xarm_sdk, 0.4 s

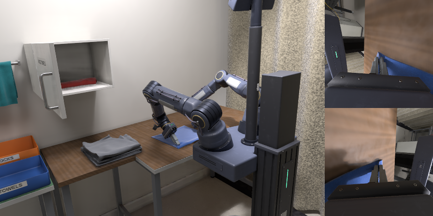R 420 -134 22, -75 -5 -66, -66 -5 75, 3. L 401 124 23, -75 -5 -66, 66 5 -75, 3. Base. Camera -726 942 665, 81 -52 -28, -55 -83 -6
right.set_servo_cartesian([419.6, -133.7, 22.5, 131.1, -0.1, -86.0])
right.set_gripper_position(22)
left.set_servo_cartesian([401.2, 123.7, 23.0, -131.2, -0.3, 94.2])
left.set_gripper_position(20)
base.move(0.0, 0.0, 0.0)

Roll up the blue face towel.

right.set_servo_cartesian([419.2, -133.5, 21.7, 131.1, 0.0, -86.0])
right.set_gripper_position(114)
left.set_servo_cartesian([401.5, 123.7, 23.1, -131.2, -0.3, 94.2])
left.set_gripper_position(0)
base.move(-0.1, 0.2, 0.0)
